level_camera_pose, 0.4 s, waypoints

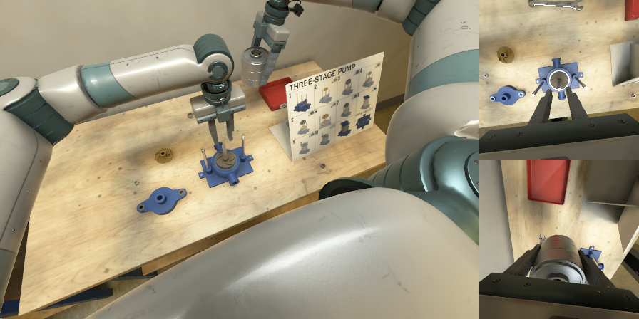R 61 452 618, -22 97 -9, 38 0 -92, 95. L -52 496 364, 0 100 0, 93 0 38, 36. Base. Head -28 60. Camera 689, 0 87 50, 100 0 0
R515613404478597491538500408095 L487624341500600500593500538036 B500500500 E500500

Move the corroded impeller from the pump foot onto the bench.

R515612404477597491538500408085 L487643341500600500593500538036
